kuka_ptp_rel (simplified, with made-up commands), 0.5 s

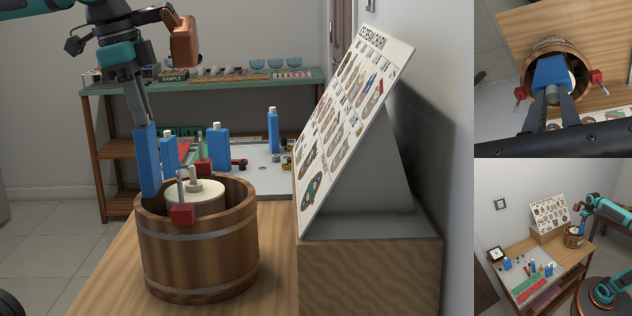R joints -9 -20 104 2 86 -8, 475 70 1093, 17 5 -98, -28 96 0, 19. Camera 930 -628 1284, -37 87 -32, 93 37 -7

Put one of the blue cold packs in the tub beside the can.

PTP_REL {A1 0.06, A2 -0.68, A3 5.13, A4 0.03, A5 -4.45, A6 -0.19}
GRIP(0.0)
